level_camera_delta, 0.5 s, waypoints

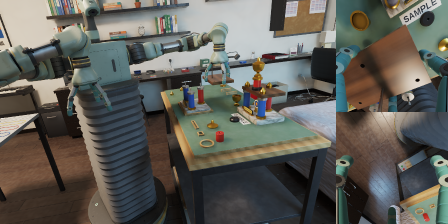R -312 230 712, 0 100 0, 82 0 57, 142, tips 0 -82 147, 71 41 147, -71 41 147. L 256 261 1071, 0 100 0, 13 0 -99, 119, tips 0 60 148, 63 -34 147, -62 -34 148. Base. Camera 463, -4 37 93, 99 10 0

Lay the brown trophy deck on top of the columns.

R500500500500500500500 L498497495500500500485t500486500i462511501m536510501 B500500500
